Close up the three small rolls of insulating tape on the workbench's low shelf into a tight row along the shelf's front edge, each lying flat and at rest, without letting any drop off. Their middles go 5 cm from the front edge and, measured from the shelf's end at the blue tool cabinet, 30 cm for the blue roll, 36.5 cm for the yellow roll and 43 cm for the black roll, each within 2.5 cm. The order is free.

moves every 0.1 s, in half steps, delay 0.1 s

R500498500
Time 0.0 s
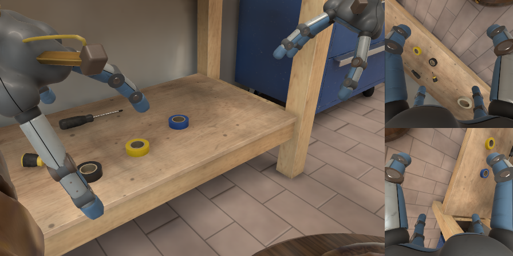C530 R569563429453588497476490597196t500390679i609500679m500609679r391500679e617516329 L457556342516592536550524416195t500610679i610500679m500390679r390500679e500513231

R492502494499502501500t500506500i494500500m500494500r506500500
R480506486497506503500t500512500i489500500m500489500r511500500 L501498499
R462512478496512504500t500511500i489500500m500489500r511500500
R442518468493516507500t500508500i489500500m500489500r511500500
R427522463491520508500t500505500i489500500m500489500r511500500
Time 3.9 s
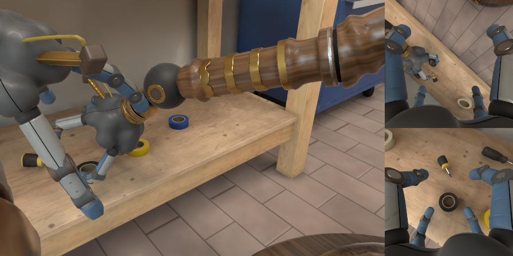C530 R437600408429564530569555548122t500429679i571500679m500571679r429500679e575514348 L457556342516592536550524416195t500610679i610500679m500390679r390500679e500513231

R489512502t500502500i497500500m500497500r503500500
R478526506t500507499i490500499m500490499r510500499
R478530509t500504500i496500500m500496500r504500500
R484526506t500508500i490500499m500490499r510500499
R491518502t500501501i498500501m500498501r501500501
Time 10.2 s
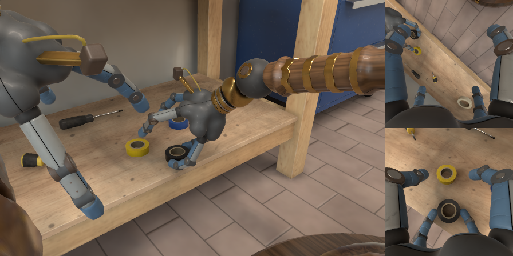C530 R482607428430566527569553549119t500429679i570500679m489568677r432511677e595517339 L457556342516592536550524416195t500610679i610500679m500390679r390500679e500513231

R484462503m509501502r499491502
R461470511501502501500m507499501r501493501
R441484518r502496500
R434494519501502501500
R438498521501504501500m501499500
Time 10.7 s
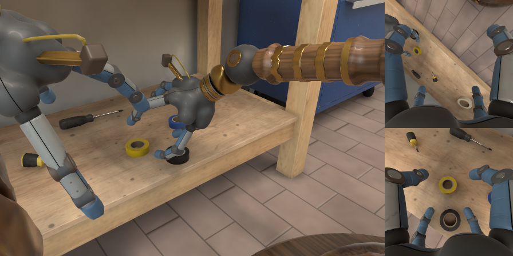C530 R474600430430566528569553549123t500429679i570500679m499572679r429501679e593517342 L457556342516592536550524416195t500610679i610500679m500390679r390500679e500513231

R451502514500502503500
R465504509
R483502505
hold
R500498500
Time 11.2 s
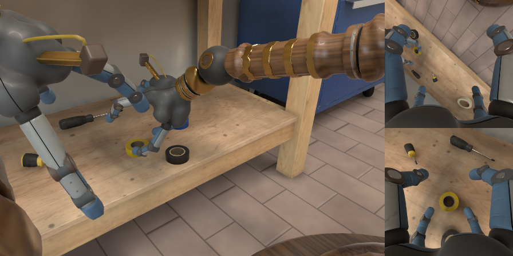C530 R462601434429565529569554548122t500429679i570500679m500571679r429500679e584515350 L457556342516592536550524416195t500610679i610500679m500390679r390500679e500513231

hold
Rt500502500i498500500m500498500r502500500
R491508502501502501500t500503500i496500500m500496500r504500500
R480520507t500501500i499500500m500499500r501500500
R478526509t500502500i498500500m500498500r502500500
R484526506t500510498i487500498m500487498r513500498
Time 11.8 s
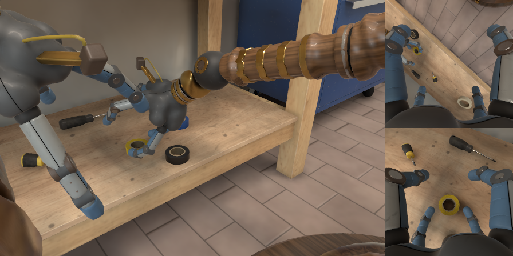C530 R459604435429564530569554547118t500431679i568500679m500569679r431500679e582514352 L457556342516592536550524416195t500610679i610500679m500390679r390500679e500513231

R490522504t500504500i496500500m500496500r504500500
R496514504t500507500i493500500m500494500r506500500
R501508501t500509501i492500501m500492501r508500501
R504504499t500512500i489500500m500489500r511500500
R503502497t500508498i488500497m500487497r512500498
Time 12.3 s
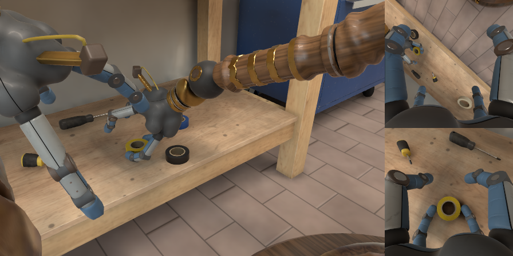C530 R457609436429564530569554548094t500444679i556500679m500558679r443500679e577513357 L457556342516592536550524416195t500610679i610500679m500390679r390500679e500513231

Rt500515495i475500492m500475492r525500493
Rt500520492i469500487m499466487r533501487
Rt500514495i479500492m496473491r527503490
R500492500t500489505i518500507m492506504r494508503
R501484501m487511505r490513505
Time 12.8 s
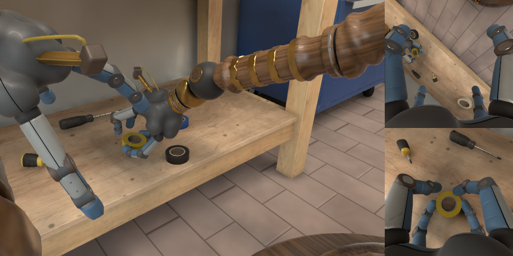C530 R457609436429564530569554547057t500465672i525500668m511542675r457489675e577513357 L457556342516592536550524416195t500610679i610500679m500390679r390500679e500513231

R503474500m487511504r490513504
R501466499m491504501r496509501
R501474499r500506500
R500486500m496497499r503504500
Rm497495499r505503500
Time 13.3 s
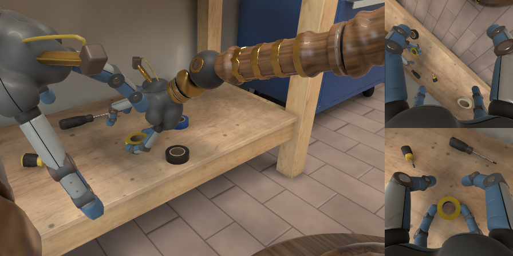C530 R458603436429564530569554548089t500449679i550500679m498558681r443502680e580514354 L457556342516592536550524416195t500610679i610500679m500390679r390500679e500513231

R500498500m498494499r507502499
Rm499493499r508501499
R511494501500498500500m499492498r509501498
R527490500500494500500m499491498r509501498
R545488500500488500500m498491498r509502498
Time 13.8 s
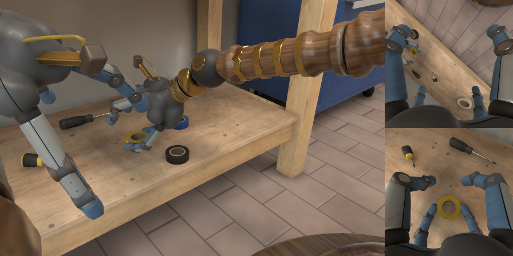C530 R459602436429564529569554548087t500449679i550500679m500555680r445500680e580514353 L457556342516592536550524416195t500610679i610500679m500390679r390500679e500513231

R559484500500484500500m498491498r509503497
R578486503499484499500m497491498
R589490503499482499500m496490498r509504497
R593498502499480499500
R592506504499480499500m495490497r508505498
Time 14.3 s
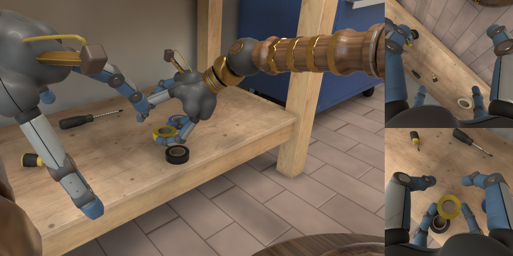C530 R479599436426565518562553558085t500449679i551500679m502553679r448498679e590516347 L457556342516592536550524416195t500610679i610500679m500390679r390500679e500513231

R581514503499480499500m495490497r508506498
R566524502500480497500m494490497
R545532502500484497500m493490497
R523536501499488499500r509507498
R508530500
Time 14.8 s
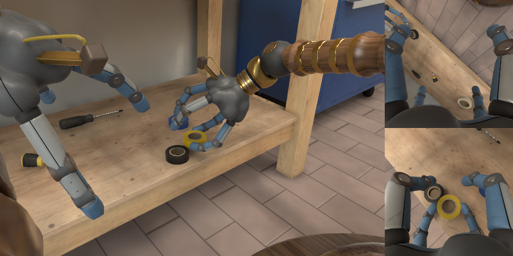C530 R496606436425566506552552568083t500449679i551500679m502552679r448498679e593516347 L457556342516592536550524416195t500610679i610500679m500390679r390500679e500513231

R499520501m492490498r510508498
R497510500
Rm491489498
Rr511509497
hold
Rt500498500i502500500m491490497r510510497
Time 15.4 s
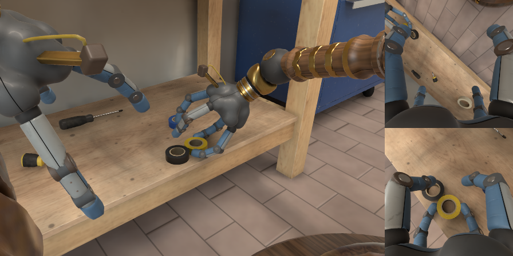C530 R496610436426567504551553568083t500449679i551500679m501552679r448498679e591516350 L457556342516592536549524416195t500610679i610500679m500390679r390500679e500513231

R499498499t500493500i508500500m491496497r503510497
R497496500t500488500i513500501m491504498r496510498
R496494501t500484500i516500500m491511498r489510498
R496494501t500487500i513500500m492514499r486508499
R496494498m495513500r487505500
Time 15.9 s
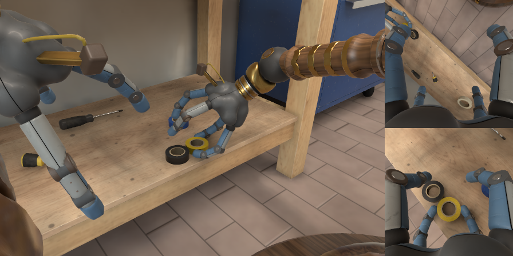C530 R496609436426567504551553568107t500434679i565500679m495560678r439505678e591516350 L457556342516592536550524416195t500610679i610500679m500390679r390500679e500513231

R496494498i504500500m497511500r488504500
R499488499m498510500r490503500
R500480500m502509500r490498501
R504472510501502501500m505504501r494495501
R506466524501506501500m507498501r501492501
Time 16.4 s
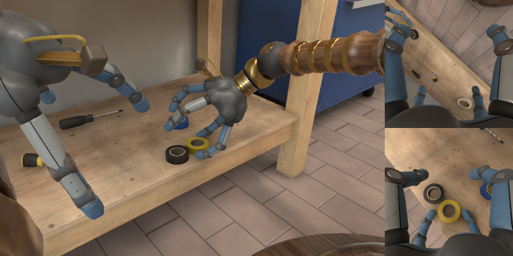C530 R495605436426567504551552568125t500429679i570500679m493574678r425508678e592516349 L457556342516592536550524416195t500610679i610500679m500390679r390500679e500513231

R497470548500510503500m506496501r504494501
R485480570500514503500
R477488582500516503500r503498500
R475494586500516503500
R476498581503514503500
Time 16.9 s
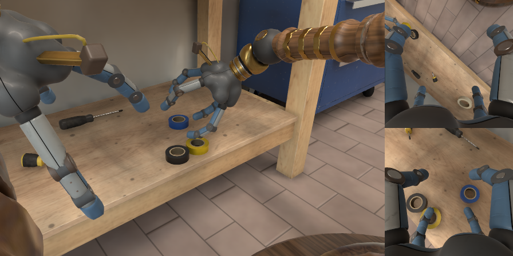C530 R492600453425565513557554562122t500429679i570500679m500571679r428500679e588514357 L457556342516592536550524416195t500610679i610500679m500390679r390500679e500513231

R479502570501512501500
R484502552501510501500
R491502538501508501500
R496502520501506499500
hold
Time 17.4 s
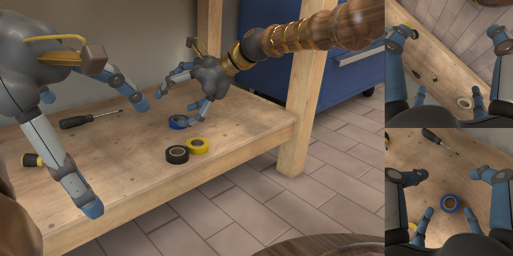C530 R487601469425563520562555556122t500429679i570500679m500571679r429500679e581509371 L457556342516592536550524416195t500610679i610500679m500390679r390500679e500513231

hold
hold
R494512500t500502500i498500500m500498500r502500500
R489526502499502501500t500504500i494500500m500494500r506500500
R484528503t500513498i481500497m500482498r519500498
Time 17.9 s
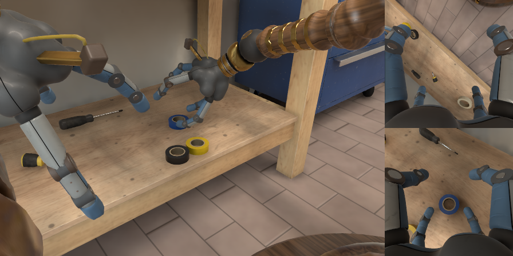C530 R486603470426564521563554556120t500430679i570500679m500570679r430500679e580509372 L457556342516592536550524416195t500610679i610500679m500390679r390500679e500513231

R487524504t500504500i497500500m500496500r504500500
R491518502t500506500i496500500m500496500r504500500
R494512500t500508501i497500501m500495501r503500501
R497506500t500512500i490500500m500489500r511500500
R504506499t500506499i490500499m500490499r510500499
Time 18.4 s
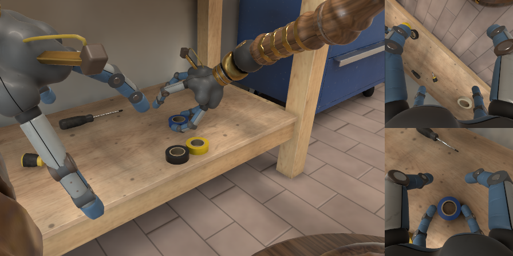C530 R483608470426564521563555555095t500444679i558500679m500558679r441500679e575505379 L457556342516592536550524416195t500610679i610500679m500390679r390500679e500513231

R504502499t500513496i478500494m500479494r522500494
Rt500520493i469500489m499469489r532501489
Rt500517494i475500491
R500496500t500491504i514500506m496505503r495504503
R500490500i524500509m488510504r490508504
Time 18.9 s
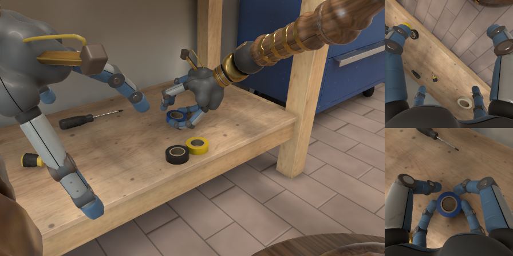C530 R484609470426564521563555555057t500466672i526500669m511542675r458490675e575505379 L457556342516592536550524416195t500610679i610500679m500390679r390500679e500513231

R501482499m487511504r489509504
R501470499r495508502
R501466499m494501500r498508500
R500476500501500501500r501507500
Rm497497499r503504499
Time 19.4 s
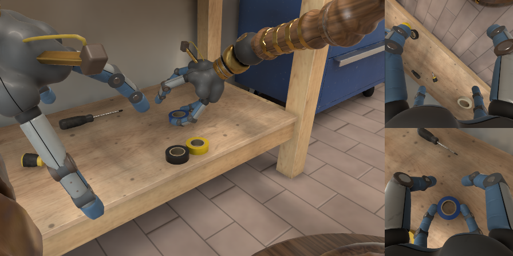C530 R484603471426564521563555555087t500450679i551500679m498556680r443502680e577507375 L457556342516592536550524416195t500610679i610500679m500390679r390500679e500513231

R499496499m498495499r505503499
Rm499494499r507502498
Rm499493499r508501498
Rm499492498r508500498
Rm498491498r508501498
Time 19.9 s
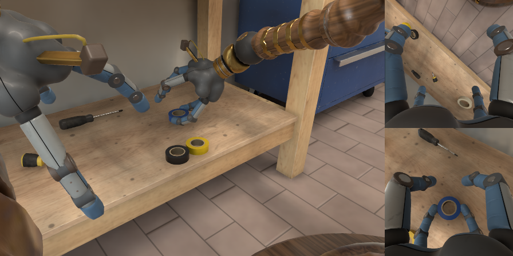C530 R484603470426563521563555555087t500450679i551500679m499556680r445502679e578508374 L457556342516592536550524416195t500610679i610500679m500390679r390500679e500513231

Rm498491498r508501498
Rr508502498
Rm497492498r509502499
Rm497492498r509503499
Rm496492498
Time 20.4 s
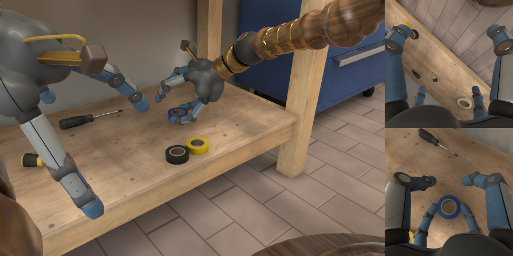C530 R484603470426563521563555555083t500450679i551500679m501552679r448499679e578508374 L457556342516592536550524416195t500610679i610500679m500390679r390500679e501513231

R504496496500498500500m495492498r508504498
R516494488500496500500m495491498r508505498
R531494475500492497500
R549494462500490497500m494491498r508506498
R562492452499488499500
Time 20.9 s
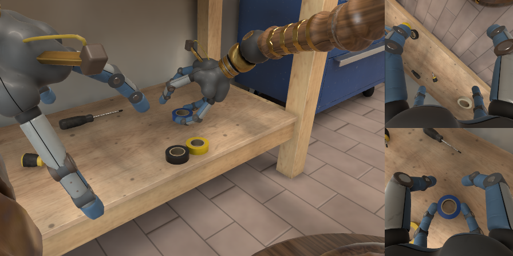C530 R488602466426564518561554558083t500450679i551500679m502552679r449498679e581509371 L457556342516592536550524416195t500610679i610500679m500390679r390500679e501513231

R573496443499486499500m493491497
R574502442499484499500m493490497
R568510444500484497500r508507498
R555516453500486497500r509507498
R536526462499488499500m492490498
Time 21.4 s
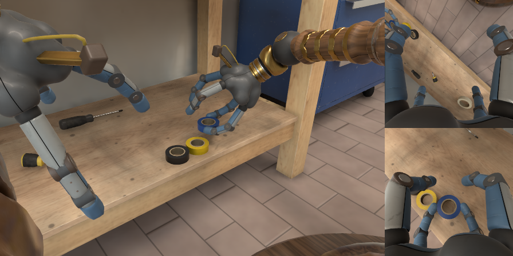C530 R507603451426566508554552566083t500450679i551500679m502552679r448498679e591515356 L457556342516592536550524416195t500610679i610500679m500390679r390500679e500513231

R517530474499490499500r509508497
R502526485
R496516496m492489497r510508497
Rm491489497r510508497
hold
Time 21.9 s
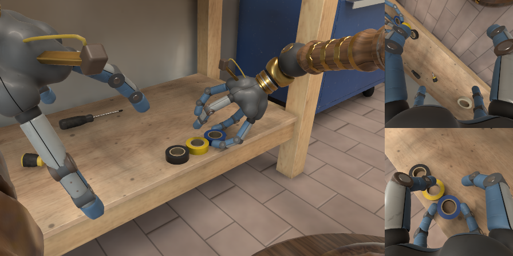C530 R510610446426567504551552568083t500450679i551500679m501552679r448499679e592515356 L457556342516592536550524416195t500610679i610500679m500390679r390500679e500513231

Rr511508497
hold
Rt500495500i505500501m491493497r507509498
R497496500t500490500i510500500m490500497r500509498
R496494498t500485500i515500500m490507498r492509499
R496494498t500485500i516500500m492513499r486508499
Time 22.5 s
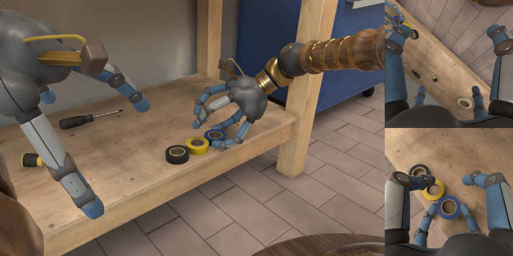C530 R509609446426567504551552568090t500445679i555500679m500554679r446500679e592515356 L457556342516592536549524416195t500610679i610500679m500390679r390500679e500513231

R496494498m494514499r486506499
R496494501t500495500m496512499r488503499
R497490500m497510500r489502500
R499482499m499509500r491502500
R504472499t500496500i503500500m501509501r491497501
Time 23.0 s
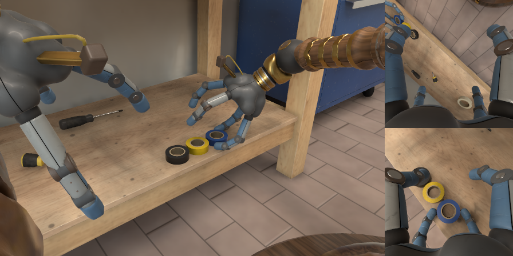C530 R508607446426567504551552568120t500430679i570500679m491569677r430508677e592515355 L457556342516592536550524416195t500610679i610500679m500390679r390500679e500513231

R513460496t500491500i509500500m508509501r492493501
R526450493t500486500i514500500m509511501r490492501
R543442485t500485500i516500500m507512501r488495501
R558442478r491498500
R568448471
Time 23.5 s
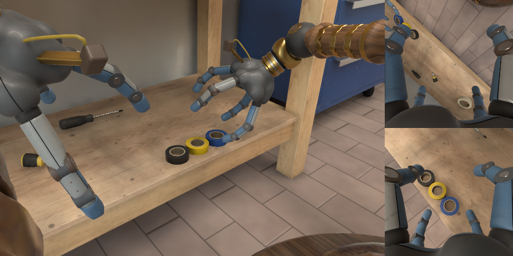C530 R514596445426568504552552568150t500416679i584500679m499585679r415501679e596516347 L457556342516592536550524416195t500610679i610500679m500390679r390500679e500513231

R572456470
R571464471
R558474475
R545482481
R529488487499498501500
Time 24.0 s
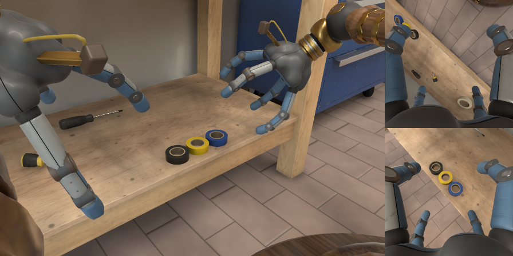C530 R532585437426567504552552568159t500411679i589500679m500589679r410500679e602517333 L457556342516592536550524416195t500610679i610500679m500390679r390500679e500513231

R513494494
hold
hold
hold
hold
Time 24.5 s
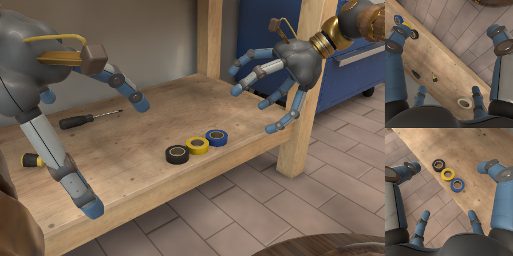C530 R536583435426567503551553568159t500411679i589500679m500589679r410500679e603517332 L457556342516592536550524416195t500610679i610500679m500390679r390500679e500513231

hold
hold
hold
hold
hold
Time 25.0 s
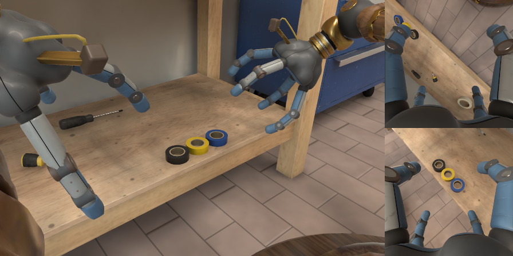C530 R536583435426567503551553568159t500411679i589500679m500589679r410500679e603517332 L457556342516592536549524416195t500610679i610500679m500390679r390500679e500513231

done
